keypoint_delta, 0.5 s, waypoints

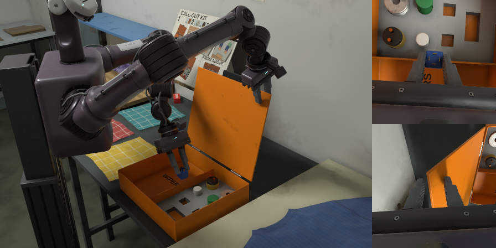R 211 512 1180, 17 93 34, -76 34 -56, 32. L -56 761 1172, 28 87 -40, -82 0 -57, 27. Base. Camera 1646, -2 45 89, 100 6 0

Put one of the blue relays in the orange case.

R500501500498501497505498502 L518531417517488486509488481 B500500500
